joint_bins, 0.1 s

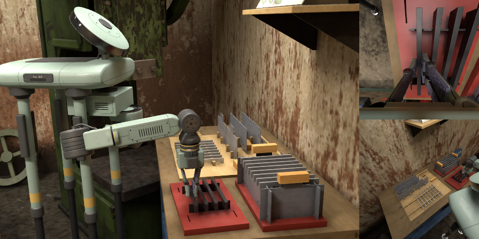R joints 101 100 -75 122 -73 97 -88, 536 -244 62, 1 0 -100, 93 36 1, 10. Torso joints 612. Base. Camera 775 -1408 630, -22 94 -26, 98 22 -3

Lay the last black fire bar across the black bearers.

128 128 128 128 128 128 128 42 128 128 128 128
